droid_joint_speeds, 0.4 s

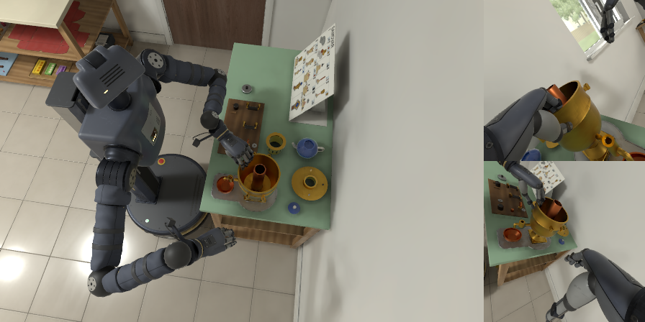R joints -4 69 32 122 93 -87 -12, 400 -376 266, 0 0 -100, 79 61 0, 96, tips 15 -12 123, 21 106 124, 4 106 125, -13 107 122, -28 104 102. L joints 48 26 -67 130 9 -68 53, 463 -62 204, 39 -32 -86, -70 50 -51, 2, tips 15 -35 124, 21 -54 125, 4 -50 124, -12 -52 121, -27 -66 109. Torso joints 641. Base. Camera 499 -528 1313, -3 40 -92, 99 11 1

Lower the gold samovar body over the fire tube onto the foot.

[0.00, 0.00, 0.00, 0.00, 0.00, 0.00, 0.00, 0.00, 0.000, 0.000, 0.000, 0.000, 0.000, 0.000, 0.000, 0.000, 0.000, 0.000, 0.000, 0.000, 0.000, 0.000, 0.000, -0.07, 0.01, -0.02, -0.03, -0.08, 0.07, 0.01, 1.00, 0.000, 0.000, 0.000, 0.000, 0.000, 0.000, 0.000, 0.000, 0.000, 0.000, 0.000, 0.000, 0.000, 0.000, 0.000, 0.000, 0.000, 0.000, 0.000]
